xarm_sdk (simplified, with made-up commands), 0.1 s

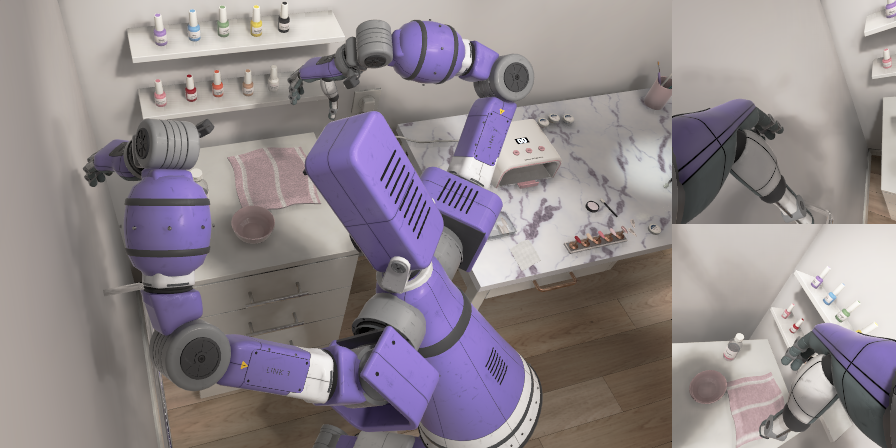R 443 -273 1170, 0 0 -100, 100 0 0, 75, tips 15 2 124, 21 91 126, 4 93 125, -12 93 122. L 552 165 1258, 5 -3 -100, -100 5 -5, 96, tips 15 12 123, 21 -106 124, 4 -106 125, -13 -107 122. Camera 16 651 2078, 21 -58 -79, -88 -46 11
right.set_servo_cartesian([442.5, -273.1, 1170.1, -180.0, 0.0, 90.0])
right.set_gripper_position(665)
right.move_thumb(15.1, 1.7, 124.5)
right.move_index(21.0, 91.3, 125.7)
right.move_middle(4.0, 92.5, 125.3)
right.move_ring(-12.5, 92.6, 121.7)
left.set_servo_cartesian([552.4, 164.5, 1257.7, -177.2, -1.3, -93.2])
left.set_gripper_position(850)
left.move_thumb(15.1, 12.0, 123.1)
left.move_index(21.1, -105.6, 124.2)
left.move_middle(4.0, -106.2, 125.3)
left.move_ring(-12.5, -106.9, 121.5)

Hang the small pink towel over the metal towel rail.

right.set_servo_cartesian([448.1, -294.1, 1119.1, -180.4, 0.2, 89.5])
right.set_gripper_position(479)
right.move_thumb(15.1, 13.7, 124.5)
right.move_index(21.0, 80.3, 125.7)
right.move_middle(4.0, 80.5, 125.3)
right.move_ring(-12.5, 80.6, 121.7)
left.set_servo_cartesian([519.8, 198.9, 1275.8, -174.4, -2.5, -96.8])
